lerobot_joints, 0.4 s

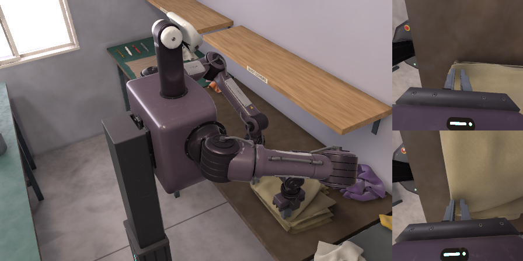R joints 82 31 -124 99 -50 -11 65, 399 -128 53, 0 6 -100, 100 0 0, 12. L joints 81 23 -123 96 -51 -11 70, 402 86 53, 1 -5 -100, 100 0 1, 12. Torso joints 835. Base. Camera -269 -855 1176, 33 73 -59, 89 -45 -7
{"right_j1.pos": 81.9, "right_j2.pos": 30.8, "right_j3.pos": -124.0, "right_j4.pos": 98.6, "right_j5.pos": -49.9, "right_j6.pos": -11.1, "right_j7.pos": 65.2, "right_grip.pos": 11, "left_j1.pos": 81.1, "left_j2.pos": 23.4, "left_j3.pos": -122.8, "left_j4.pos": 95.5, "left_j5.pos": -51.3, "left_j6.pos": -10.8, "left_j7.pos": 70.1, "left_grip.pos": 11, "t1.pos": 835.4, "forward.pos": 0.0, "left.pos": 0.0, "turn_left.pos": 0.0}

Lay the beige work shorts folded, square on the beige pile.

{"right_j1.pos": 83.2, "right_j2.pos": 31.7, "right_j3.pos": -123.2, "right_j4.pos": 100.4, "right_j5.pos": -51.5, "right_j6.pos": -10.8, "right_j7.pos": 66.0, "right_grip.pos": 15, "left_j1.pos": 82.3, "left_j2.pos": 24.2, "left_j3.pos": -122.0, "left_j4.pos": 97.4, "left_j5.pos": -52.6, "left_j6.pos": -10.7, "left_j7.pos": 71.0, "left_grip.pos": 15, "t1.pos": 834.9, "forward.pos": 0.1, "left.pos": 0.0, "turn_left.pos": 0.0}
